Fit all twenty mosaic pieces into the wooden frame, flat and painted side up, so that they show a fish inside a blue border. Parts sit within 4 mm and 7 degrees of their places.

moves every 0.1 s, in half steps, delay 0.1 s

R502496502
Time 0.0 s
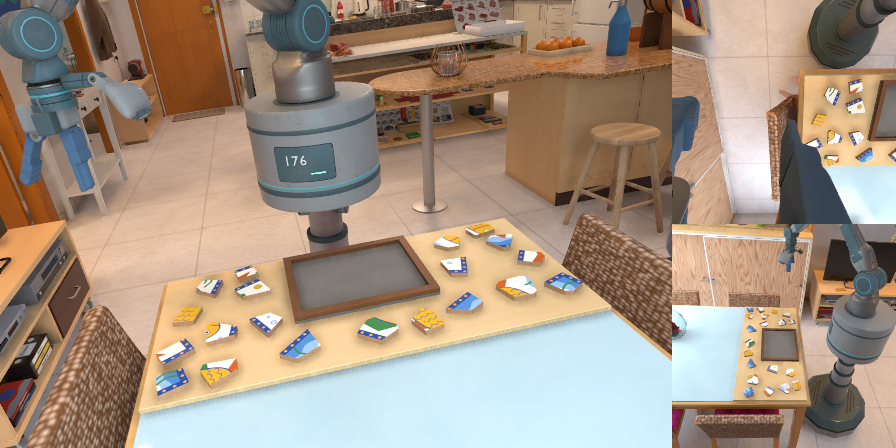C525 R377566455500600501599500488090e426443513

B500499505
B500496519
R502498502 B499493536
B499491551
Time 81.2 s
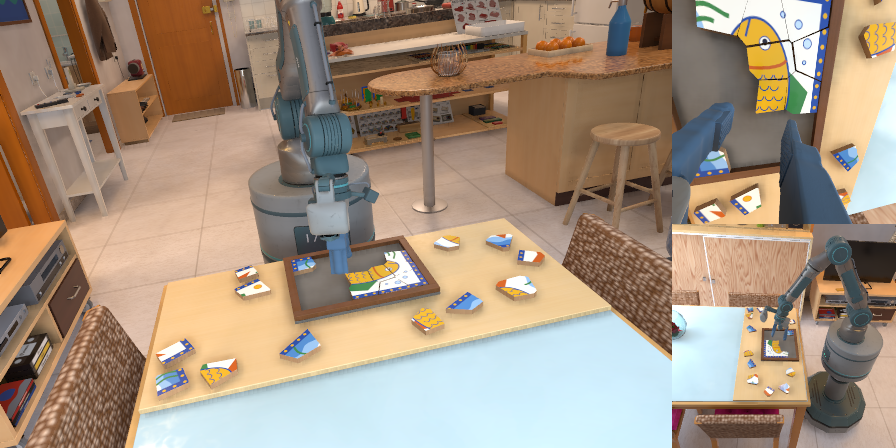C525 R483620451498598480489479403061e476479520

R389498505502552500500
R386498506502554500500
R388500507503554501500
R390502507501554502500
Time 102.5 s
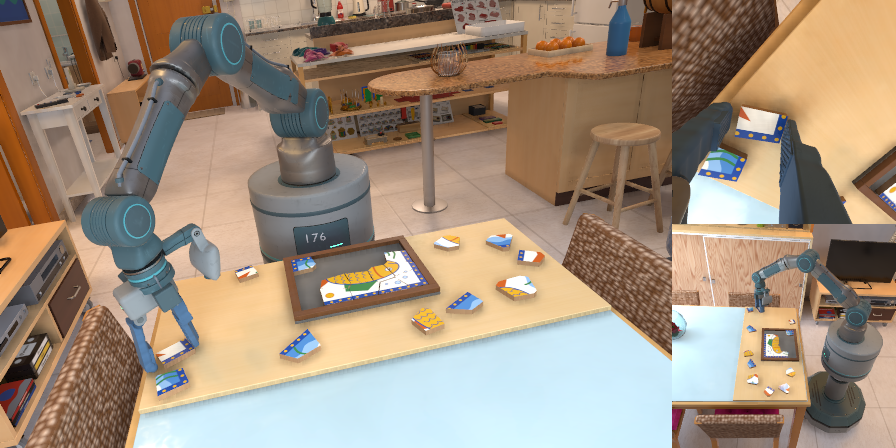C525 R420629419514598512576482562062e438514488

R500498503
R503498503500500500500
hold
hold
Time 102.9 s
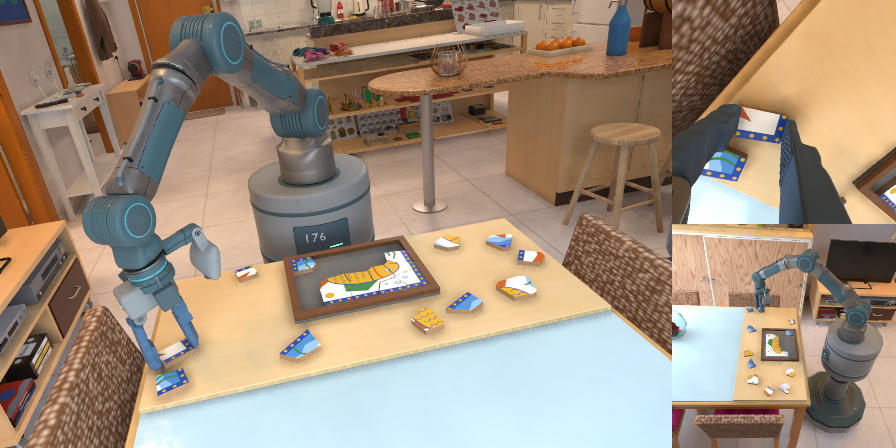C525 R419629419513598511576483562054e438514488

R502498501500500500495
hold
hold
R500492503
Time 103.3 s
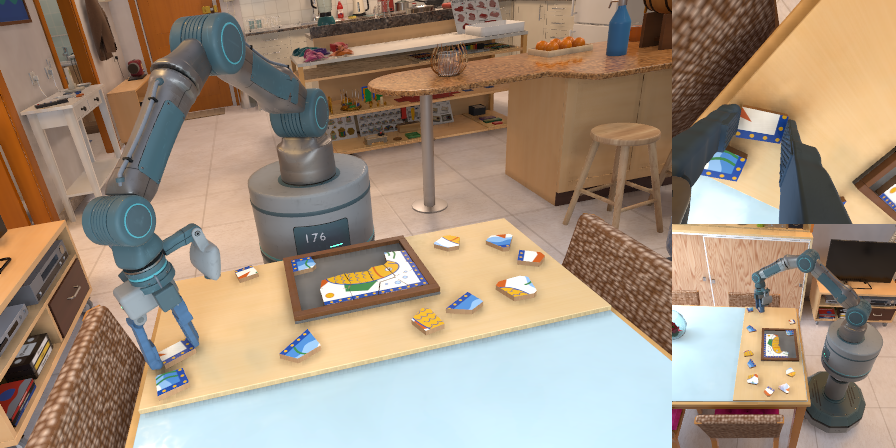C525 R420629419513598512576482562053e438514488

R500484503
R503472503
R505464504500502500500
R513464506500512500500
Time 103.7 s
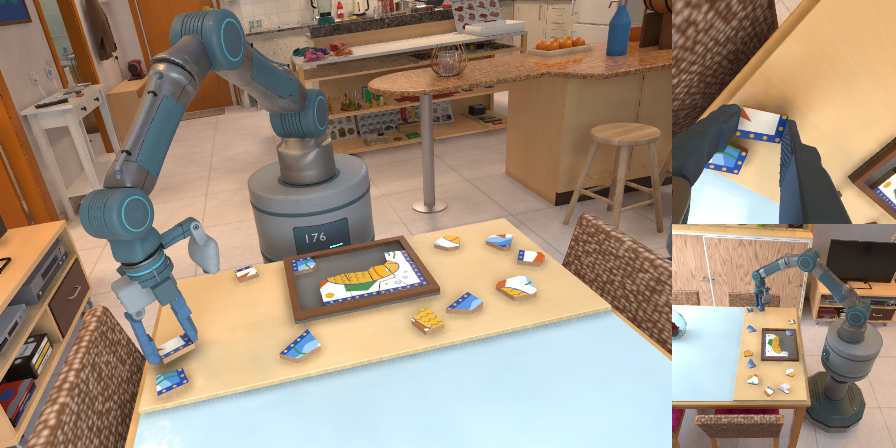C525 R420625419513598512576482562053e438512489

R524470509500526500500
R545478514500548500500
R563488520500568500500
R577494526500582500500
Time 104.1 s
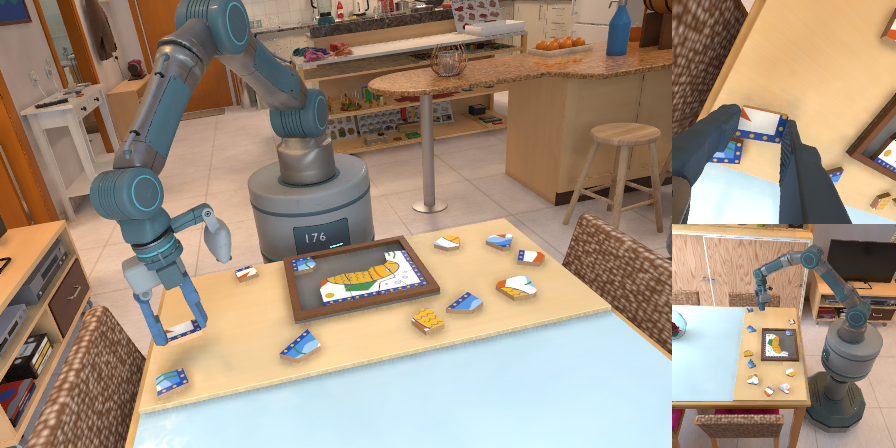C525 R427620421516598508591483538053e441506493

R582496526500590500500
R585496526500594500500
R584498527498594498500
R585498526498594498500
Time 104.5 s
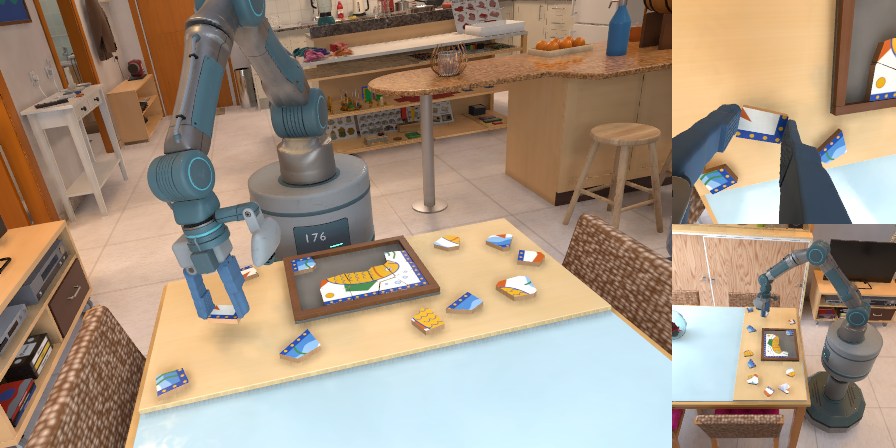C525 R445620426516599496595484472053e450496500

R584498527500594500500
R582500527500590500500
R578504524500586500500
R565508521500574500500
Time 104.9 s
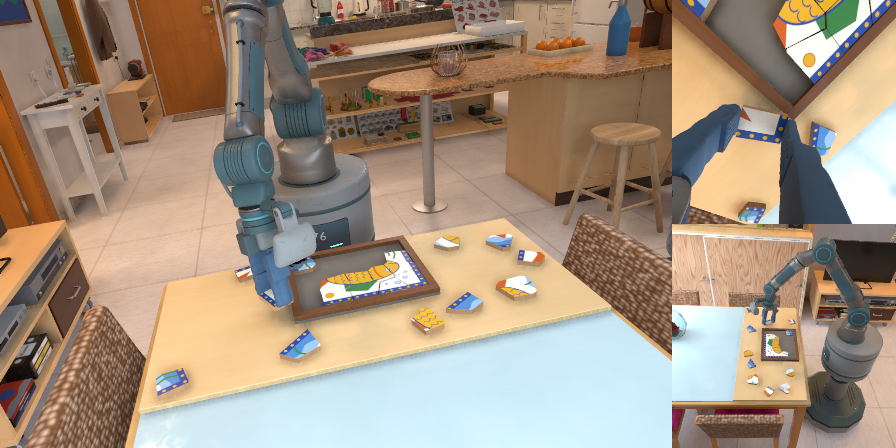C525 R463620432509599486555483418053e461488507

R552508517498558499500
R534506511499538497500
R517504507501520498500
R505502503
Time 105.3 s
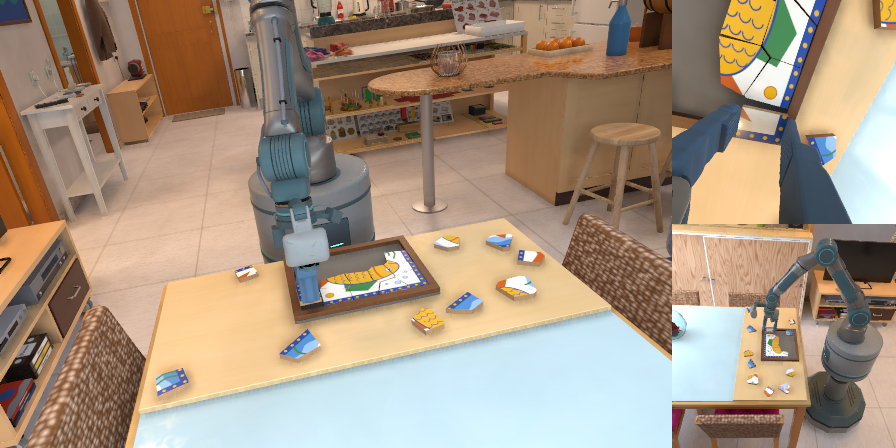C525 R473622434504598483520483404053e468486508

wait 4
R500498502
hold
hold
R499498504
R499502504
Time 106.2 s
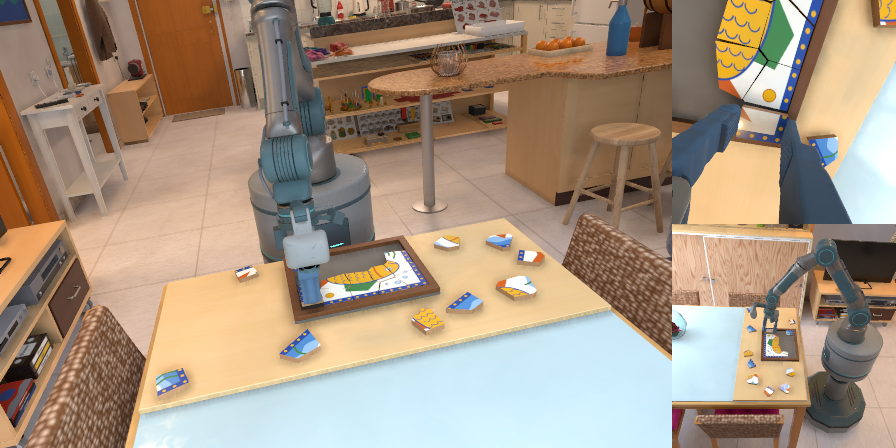C525 R473623434504599483519483403053e469487508

R500504502500502502500
R500508502
R500508502
R498506500
